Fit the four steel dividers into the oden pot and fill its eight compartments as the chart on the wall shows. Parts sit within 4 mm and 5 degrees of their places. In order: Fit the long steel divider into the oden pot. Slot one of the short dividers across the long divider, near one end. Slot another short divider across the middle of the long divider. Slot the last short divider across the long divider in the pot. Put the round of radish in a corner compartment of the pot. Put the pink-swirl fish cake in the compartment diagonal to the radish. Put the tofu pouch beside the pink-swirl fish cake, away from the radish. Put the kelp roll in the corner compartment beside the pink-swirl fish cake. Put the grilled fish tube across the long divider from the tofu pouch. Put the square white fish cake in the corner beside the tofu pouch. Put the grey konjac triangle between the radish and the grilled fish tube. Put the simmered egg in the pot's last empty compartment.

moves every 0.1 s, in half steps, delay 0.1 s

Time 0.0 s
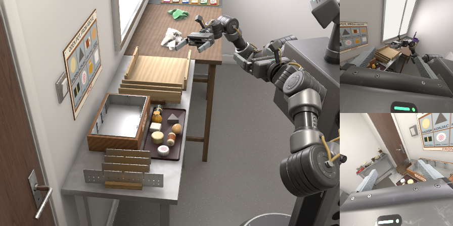C536 R520680615443507418421522557110e602721672 L568640530464507593593502536110e582651406

hold
R500494500 L500494500
R500482500e500482500 L500482500e500482500
R500466500e502466500 L500466500e500466500
R502452500e498454500 L502454500e500454500
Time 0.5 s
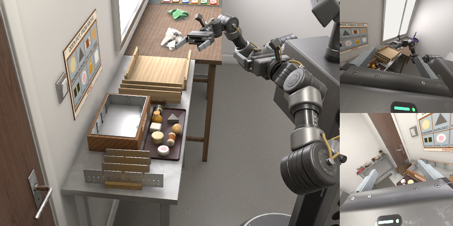C536 R520676615443507418421522557110e602717673 L568636531464507593593502536110e582647406

R502448500e496452503 L502450500e502450500
R500450500e498454502 L500452500e502452500
R500458500e500458500 L500456500e500458500
R500460500e500460500 L500458500e500460500
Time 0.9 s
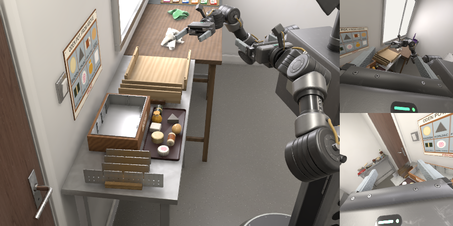C536 R520664616443507418421522557110e602707673 L568624531464507593593502536110e582637406

R500460498e500460500 L500462500e500462500
R502464498e502464498 L502466500e500466500
R502476500e505472495 L502476498e498474498
hold
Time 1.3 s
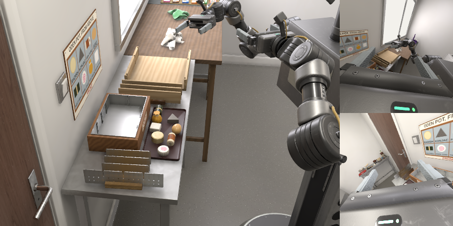C536 R520658615443507418421522557110e602699673 L568618530464507593593502536110e582629406

hold
hold
hold
R500498500
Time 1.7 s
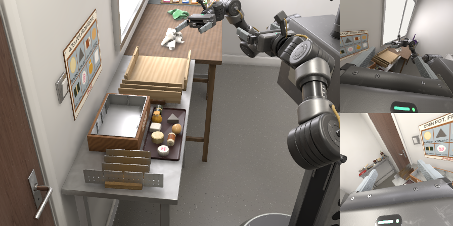C536 R520658615443507418421522557110e602699672 L568618530464507593593502536110e582629406

B503500499
B513500495
B528500488
L487502498 B542499481
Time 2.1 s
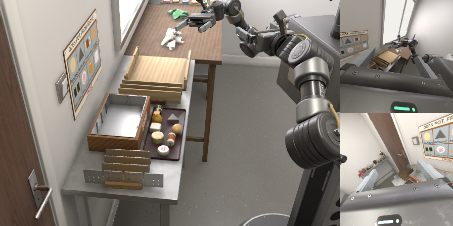C536 R518657616441507419422521559110e599699672 L565617530466507594594502534110e575629405

B550499477
B554499477
B550499479
B541499482
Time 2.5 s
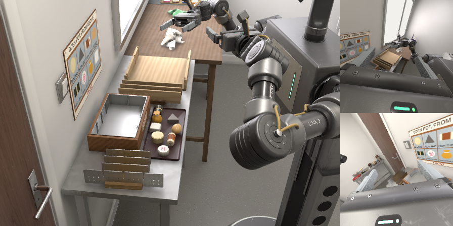C536 R499659620436507424426522564110e586699670 L539618531472507596596501528110e544629406

B526500489
hold
hold
hold
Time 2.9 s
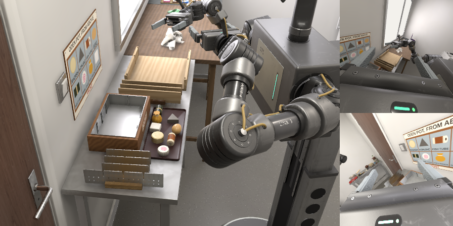C536 R495658621434507425428522565110e583699669 L533618531474507596597501526110e535629406

hold
hold
hold
hold
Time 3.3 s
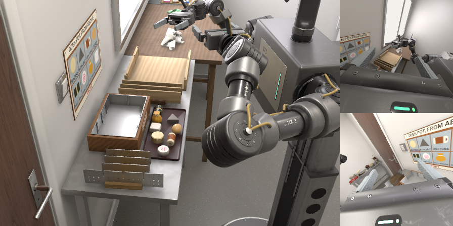C536 R495658621434507425428522565110e583699669 L534618531474507596597501526110e535629406

hold
R503498497
R493504485501502498500
R481514470504506493500
